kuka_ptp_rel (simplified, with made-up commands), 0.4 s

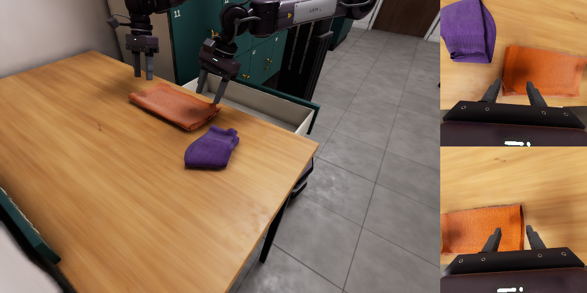R joints 22 -2 9 64 -20 -70 6, 613 -194 877, 27 17 -95, 13 -98 -14, 54. L joints 11 2 -24 79 -14 -68 49, 539 46 876, 32 -12 -94, 16 -97 18, 56. Torso joints 889. Base. Camera 941 499 1227, -52 -52 -68, -71 70 2

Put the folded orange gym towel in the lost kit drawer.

R: PTP_REL {A1 -0.08, A2 -0.02, A3 0.01, A4 0.15, A5 -0.02, A6 -0.04, A7 0.01}
L: PTP_REL {A1 8.04, A2 -2.30, A3 -0.30, A4 -10.21, A5 0.14, A6 0.51, A7 -2.15}
